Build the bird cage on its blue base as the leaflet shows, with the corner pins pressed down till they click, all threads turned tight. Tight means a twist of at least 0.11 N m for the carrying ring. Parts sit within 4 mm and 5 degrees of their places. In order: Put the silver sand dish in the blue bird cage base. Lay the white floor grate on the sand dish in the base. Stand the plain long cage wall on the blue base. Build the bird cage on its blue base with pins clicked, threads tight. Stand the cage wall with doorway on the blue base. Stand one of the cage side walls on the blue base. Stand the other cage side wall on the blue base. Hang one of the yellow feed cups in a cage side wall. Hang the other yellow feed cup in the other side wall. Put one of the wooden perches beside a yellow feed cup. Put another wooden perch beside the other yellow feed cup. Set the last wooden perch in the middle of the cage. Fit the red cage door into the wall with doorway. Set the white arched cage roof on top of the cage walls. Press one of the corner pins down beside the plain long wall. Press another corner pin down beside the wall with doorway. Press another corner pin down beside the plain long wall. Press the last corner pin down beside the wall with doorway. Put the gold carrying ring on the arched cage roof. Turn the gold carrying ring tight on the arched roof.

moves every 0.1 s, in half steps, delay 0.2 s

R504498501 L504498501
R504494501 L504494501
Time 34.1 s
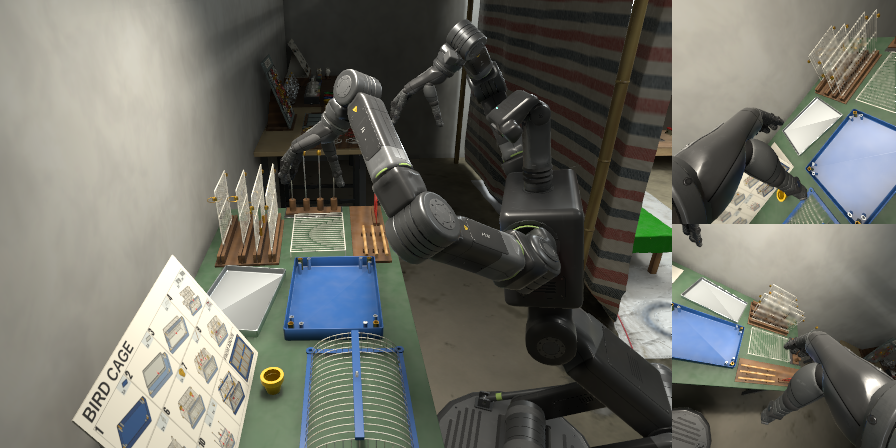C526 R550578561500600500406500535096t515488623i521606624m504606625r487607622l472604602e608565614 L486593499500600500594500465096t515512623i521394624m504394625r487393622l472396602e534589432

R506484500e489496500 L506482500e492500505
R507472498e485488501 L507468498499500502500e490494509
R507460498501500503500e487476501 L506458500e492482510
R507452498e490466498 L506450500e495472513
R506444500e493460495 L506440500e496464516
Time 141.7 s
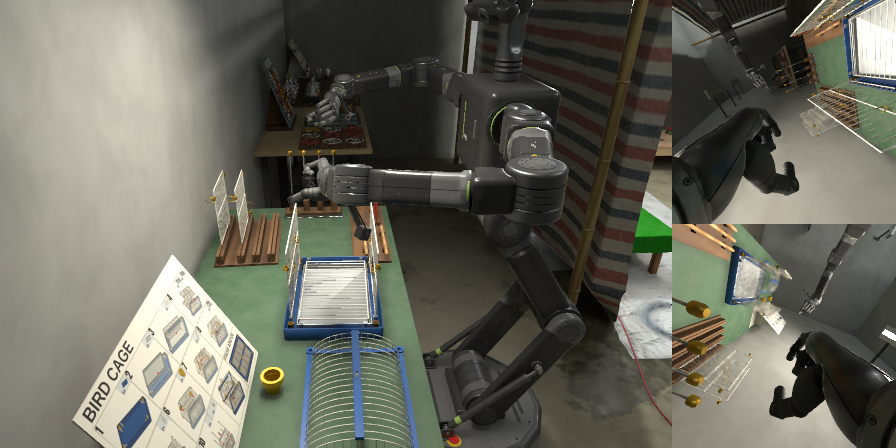C526 R473600649416536459543500410027t516518607i516576608m506543574r490540566l478539559e575571709 L473600498415536538459499409028t516483606i516423608m506456574r490460566l479461559e577576441

hold
hold
hold
hold
hold
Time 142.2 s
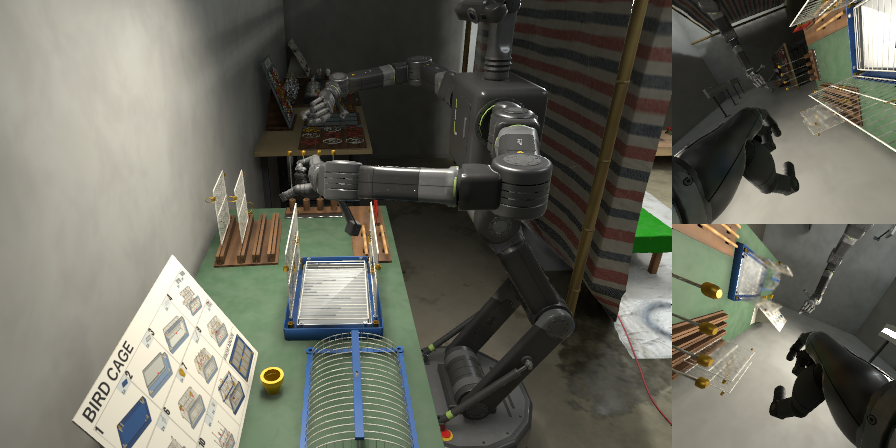C526 R472599650416536459543500410027t516518607i516576608m506543574r490540566l478539559e573571711 L472600499415536538459500409028t516483606i516423608m506456574r490460566l479461559e576576442

hold
hold
hold
hold
hold
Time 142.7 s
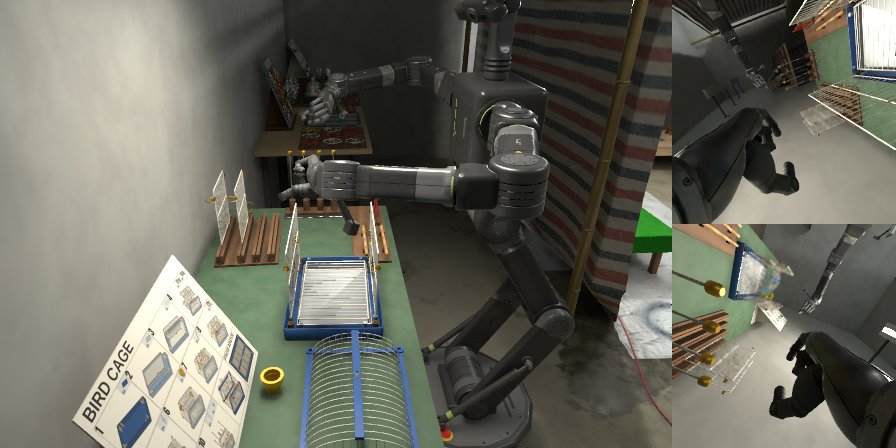C526 R470600651416536460543500410027t516518607i516576608m506543574r490540566l478539559e573571711 L471600500415536538459500409028t516483606i516423608m506456574r490460566l479461559e575576442

L487502544501494503500t499501500
L472504590500490504500
L465506619500486506500
L465506617502486507500
L465506617502486507500
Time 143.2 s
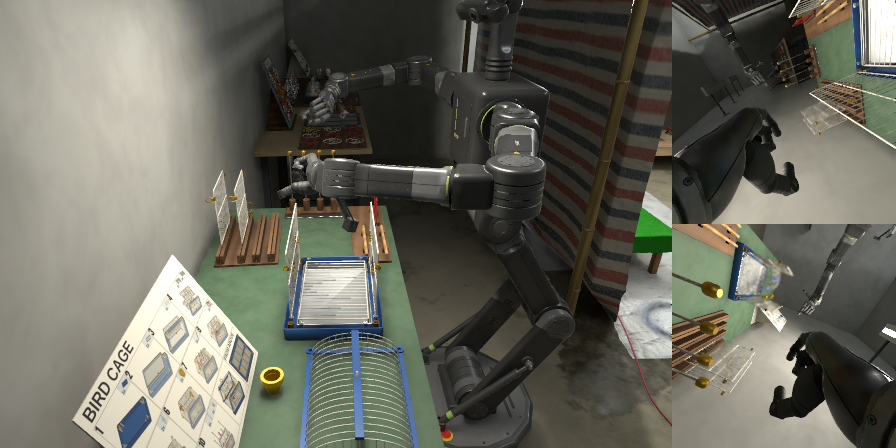C526 R471600651416536460543500410027t516518607i516576608m506543574r490540566l478539559e573571711 L468601511413535535463499407028t516483607i516423608m506456574r490460566l479461559e569576444

L466508616502486507500
L466512616502484507500
L467518614502484507500
L467526614502486507500
L468534610502486507500
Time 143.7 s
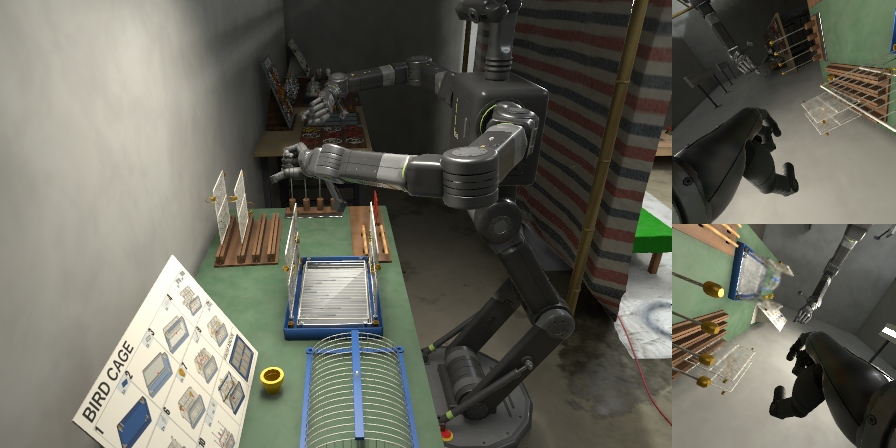C526 R471600651416536460543500410027t516518607i516576608m506543574r490540566l478539559e573571711 L458604539407530523475498403028t516483607i516423608m506456574r490460566l479461559e550572455

L470544606502486507500e412494588
L469552602502484507500e419510593
Re500500500 L471562598502484507500e423530599
L471566596502484507500e431536606
L472564594502486507500
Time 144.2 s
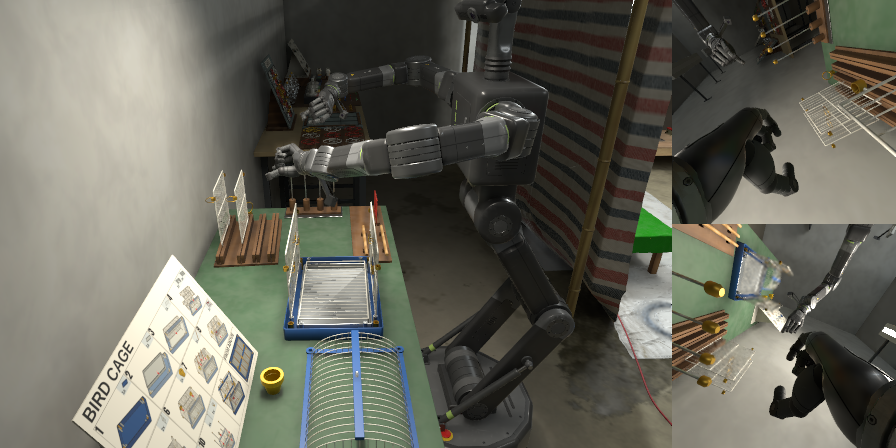C526 R470600651416536460543500410027t516518607i516576608m506543574r490540566l478539559e573571711 L450614565404524512487499401028t516483607i516423608m506456574r490460566l479461559e530571476

L473572592502486507500
L473570592502486507500
L474568595502486507500e469566623
L472568594502486507500
L474564589502486507500
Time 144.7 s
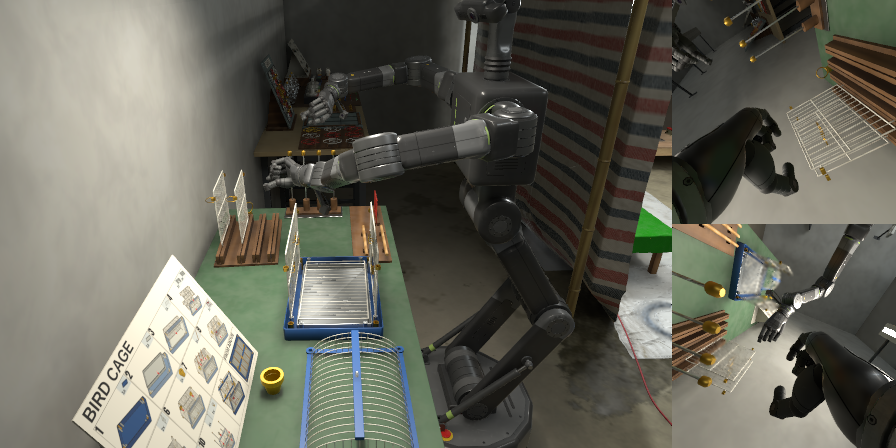C526 R471600651416536460543500410027t516518607i516576608m506543574r490540566l478539559e573571711 L442631588402519500499499400028t516483607i516423608m506456574r490460566l479461559e519585503

L487540557
L498516523
L500500500
hold
hold
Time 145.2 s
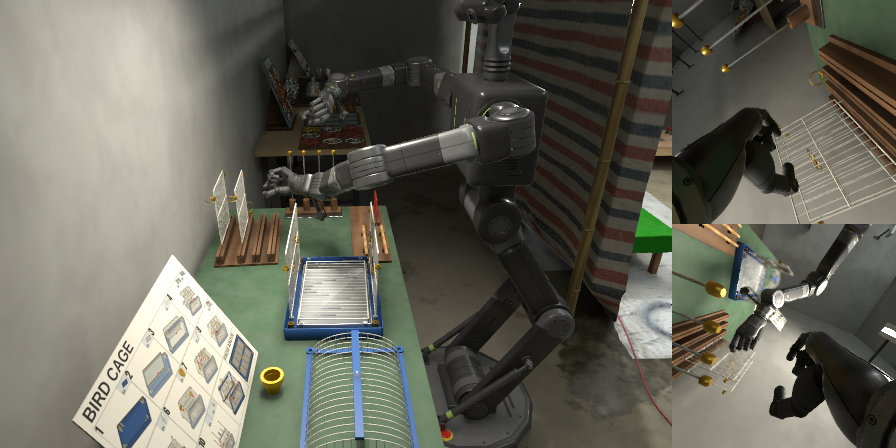C526 R471600652416536460543500410027t516518607i516576608m506543574r490540566l478539559e573571711 L438642603401515493507500400028t516483607i516423608m506456574r490460566l479461559e518595519

hold
hold
hold
hold
hold
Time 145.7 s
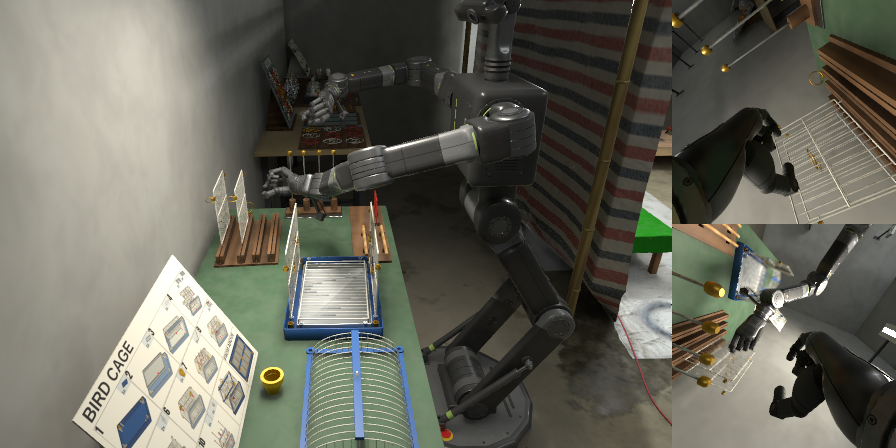C526 R471600651416536459543500410027t516518607i516576608m506543574r490540566l478539559e573571711 L438642603401516493507500400028t516483607i516423608m506456574r490460566l479461559e518595520

hold
hold
L501496496
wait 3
L469496492501500498500
L436494488499500497500e501504530
L426494486e502508539
L437496491e506512539
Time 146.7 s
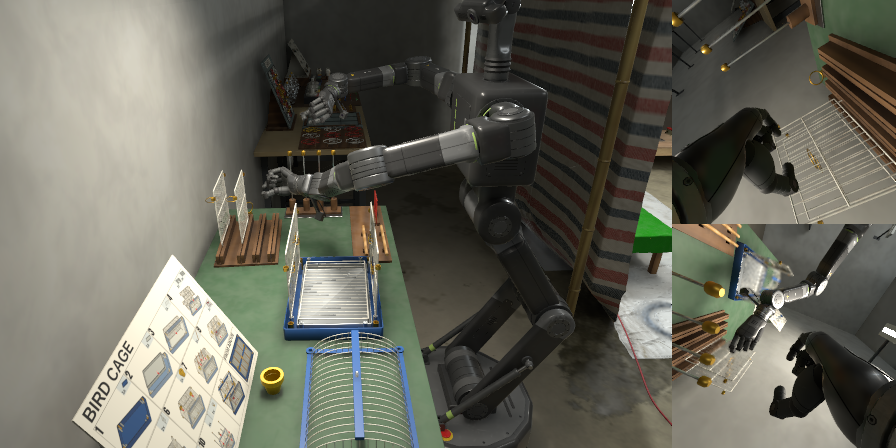C526 R471600651416536460543500410027t516518607i516576608m506543574r490540566l478539559e573571711 L434641602402516493507500400028t516483607i516423608m506456574r490460566l479461559e518595521

L453498493e507520533
L466496493e510522525
L483498494
L497498497501500498500
Li500499500
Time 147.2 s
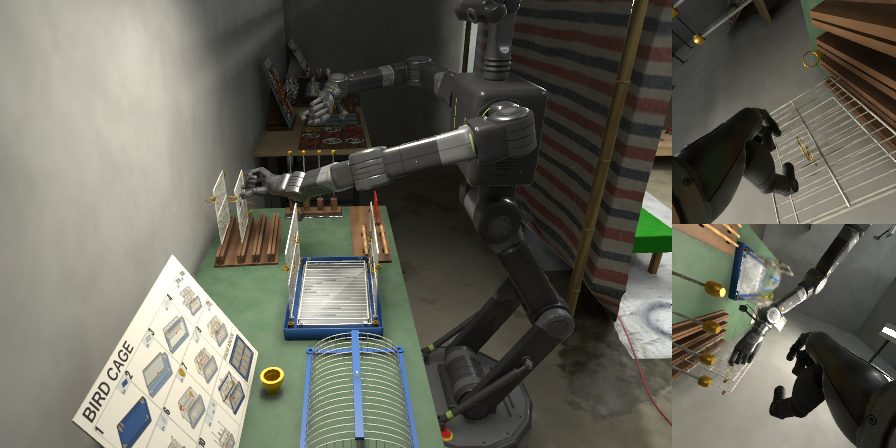C526 R470600651416536460543500410027t516518607i516576608m506543574r490540566l478539559e573571711 L421641600402517493507499400028t516483607i516423608m506456574r490460566l479461559e519598528

L501498496500500500500t501500500
hold
Lt501495500i500505500
L501496498
Li501505500
Lt500497500i500501500
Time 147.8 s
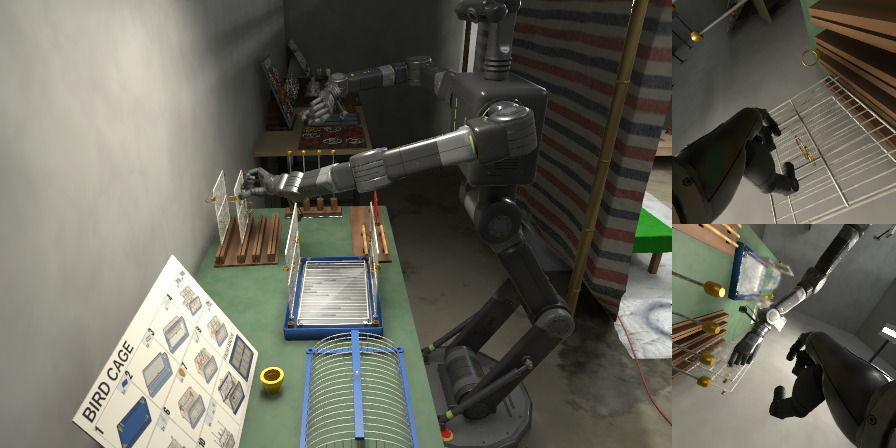C526 R471600651416536460543500410027t516518607i516576608m506543574r490540566l478539559e573571711 L420641600402517493507499400025t516481607i516425608m506456574r490460566l479461559e520599528

Lt500501500i500501500
Lt500499499i501504499m500500498r500500499l500500499
Lt500496499i501506498m500500497r500500497l501500497
Li501506498m500500497
Lt500493498i501507498m500500497r500500497
Lm500500497r500500497l500500498
Lm500500497l500500498
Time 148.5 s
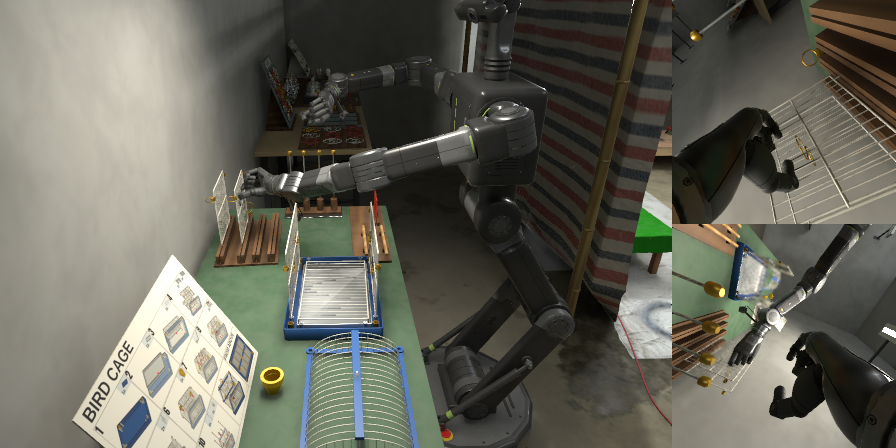C526 R471600651416536460543500410027t516518607i516576608m506543574r490540566l478539559e573571711 L420641600402517493507499400023t517480607i517428608m506456571r490460563l479461557e520599528

Li501508498m500500497r500500497l500500498
Lm500500497r500500497l500499498
hold
Lm500500497r500499497l500499498
L501496496
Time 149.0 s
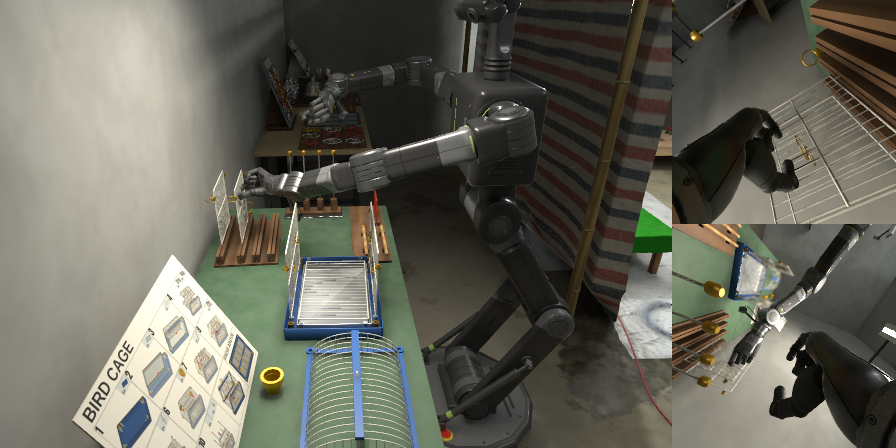C526 R471600651416536460543500410027t516518607i516576608m506543574r490540566l478539559e573571711 L420641600402517493507499400022t517480607i517428608m506456566r491460559l479460553e520599528

L501486496
L501470496m500499498r499499499l500499499
L501444498
L503422499
L505406498r500498499
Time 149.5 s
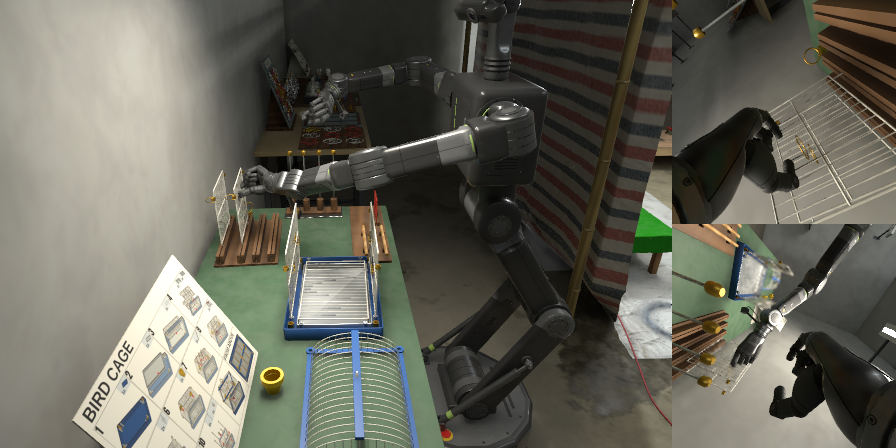C526 R470600651416536459543500410027t516518607i516576608m506543574r490540566l478539559e573571711 L420636600402517493507500400023t517480607i517428608m506455563r490459557l478459552e519595526

L505398498e489410485
L512396496e493402484
Re498500499 L524400494e498402482
L548412493e504404474
L570426491
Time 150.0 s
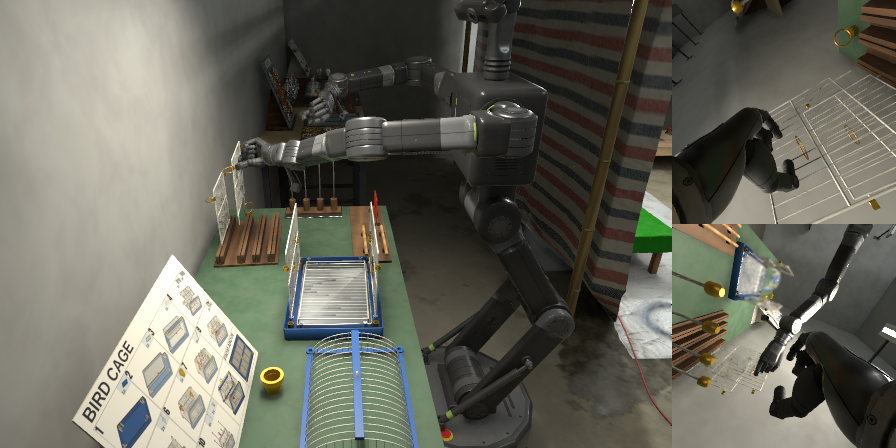C526 R471600651416536459543500410027t516518607i516576608m506543574r490540566l478539559e573571711 L422613600402517493507500400023t517480607i517428608m506455563r490457556l478459551e516574521

L587442486
L589454487e513452456
L559470491e508480469
hold
L503496499
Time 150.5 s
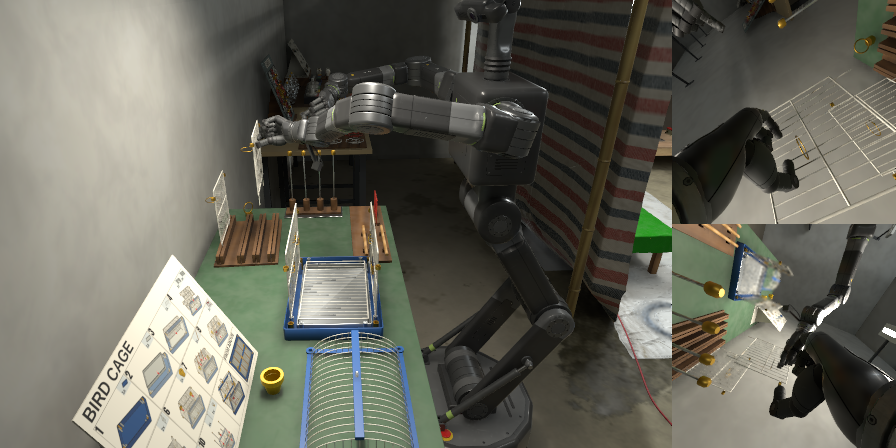C526 R471600651416536459543500410027t516518607i516576608m506543574r490540566l478539559e573571711 L440599598402517494506500400023t517480607i517428608m506455563r490457556l478459551e519558511

hold
hold
L505496498
hold
hold
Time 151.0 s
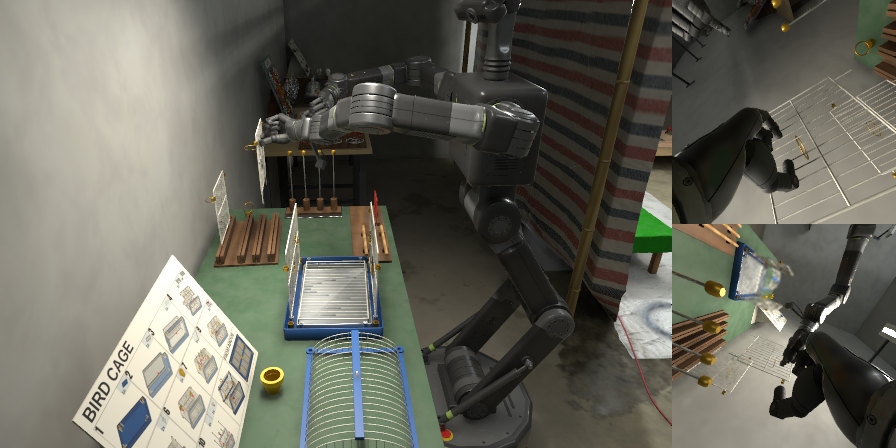C526 R470600651416536459543500410027t516518607i516576608m506543574r490540566l478539559e573571711 L440599598402517493507499400023t517480607i517428608m506455563r490457556l478459551e519558510

hold
hold
B501503500
B504511500
B507524500
L499498487 B511536501
